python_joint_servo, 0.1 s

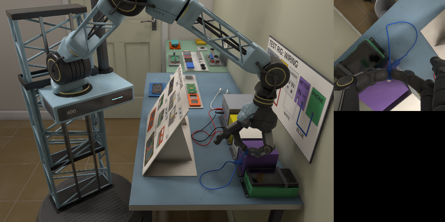R joints -11 46 28 82 -28 64 -143, 733 330 110, -4 -13 -99, -99 -16 6, 5, tips 0 -15 158, 30 100 174, 0 14 161, -30 101 173. Torso joints 492. Base. Camera 1170 -339 683, -70 53 -49, 60 80 1
arm.servo_j([-0.189, 0.811, 0.488, 1.429, -0.487, 1.125, -2.497])
arm.gripper.move(0.005)
arm.move_thumb(0.000, -0.015, 0.158)
arm.move_index(0.030, 0.100, 0.174)
arm.move_middle(0.000, 0.014, 0.161)
arm.move_ring(-0.030, 0.101, 0.173)
torso.move(0.492)
base.move(0.000, 0.000, 0.000)

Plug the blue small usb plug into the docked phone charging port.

arm.servo_j([-0.170, 0.813, 0.501, 1.440, -0.474, 1.100, -2.509])
arm.gripper.move(0.000)
arm.move_thumb(0.000, -0.012, 0.156)
arm.move_index(0.030, 0.101, 0.174)
arm.move_middle(0.000, 0.009, 0.158)
